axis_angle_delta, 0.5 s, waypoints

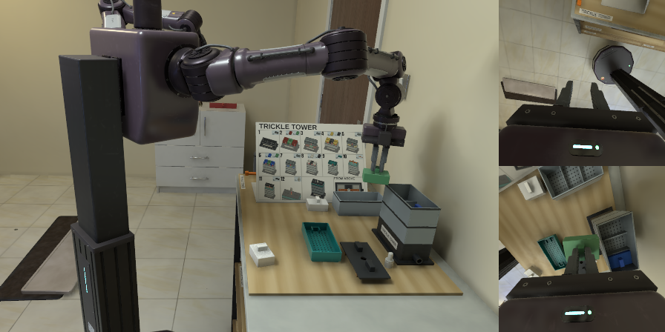R 522 -449 239, 0 1 -100, 55 -83 0, 11. L 383 257 336, 1 0 -100, -55 -83 -1, 34. Base. Camera -451 -916 584, 66 67 -34, 73 -69 5

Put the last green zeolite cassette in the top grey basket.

right position: 2.9 -9.7 0.6; rotation: -0.02 0.00 1.00 16.0; gripper: 0.0
left position: 0.1 0.0 0.0; rotation: -0.43 0.90 0.09 0.1
base: 0.0 0.0 0.0
